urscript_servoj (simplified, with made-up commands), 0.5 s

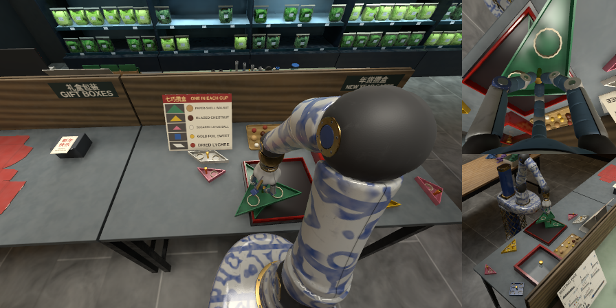R joints 4 10 7 134 -7 33 -16, 388 4 123, 6 -4 -100, 91 41 4, 8, tips 0 -13 146, 9 6 145, -10 7 145. Torso joints 579. Base. Camera 17 147 750, 65 -3 -76, -5 -100 0
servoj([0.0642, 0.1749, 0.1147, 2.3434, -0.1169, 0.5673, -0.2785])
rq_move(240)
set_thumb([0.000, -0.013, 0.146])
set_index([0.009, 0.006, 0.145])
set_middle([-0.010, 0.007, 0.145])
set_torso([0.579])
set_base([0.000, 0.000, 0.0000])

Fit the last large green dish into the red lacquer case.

servoj([0.2420, 0.1528, -0.0228, 2.3708, -0.0810, 0.5617, -0.3572])
rq_move(255)
set_thumb([0.000, 0.003, 0.137])
set_index([-0.007, -0.006, 0.134])
set_middle([0.005, -0.006, 0.134])
set_base([0.000, 0.000, -0.0001])
